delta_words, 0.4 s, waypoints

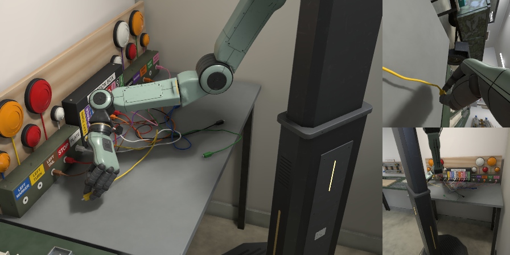R -296 821 956, -50 77 -40, 63 0 -78, 0, tips 19 43 149, 22 70 150, 8 54 76, -13 52 68. Base. Camera 880, -1 54 84, 100 1 0

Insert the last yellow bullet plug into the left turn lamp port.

R left 19 down 2 near 18 cw 4 tipleft 1t503519494i503482494m500499500r500499500
